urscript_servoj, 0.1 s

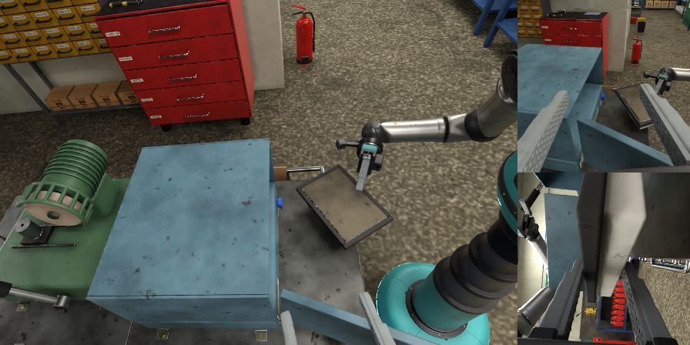R joints -20 26 14 101 -61 76 -5, 300 -146 52, 36 93 0, 0 0 -100, 40. L joints 44 52 -6 87 -55 89 -47, 432 206 336, 18 -96 -23, -98 -20 8, 80. Torso joints 271. Camera 459 290 702, 12 -62 -77, -99 -3 -13
servoj([-0.3538, 0.4453, 0.2366, 1.7570, -1.0564, 1.3301, -0.0805]) # right
rq_move(128) # right
servoj([0.7606, 0.9032, -0.0962, 1.5128, -0.9611, 1.5556, -0.8172]) # left
rq_move(0) # left
set_torso([0.271])

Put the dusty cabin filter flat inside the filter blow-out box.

servoj([-0.4315, 0.4013, 0.2542, 2.0108, -1.1362, 1.1097, 0.0806]) # right
rq_move(178) # right
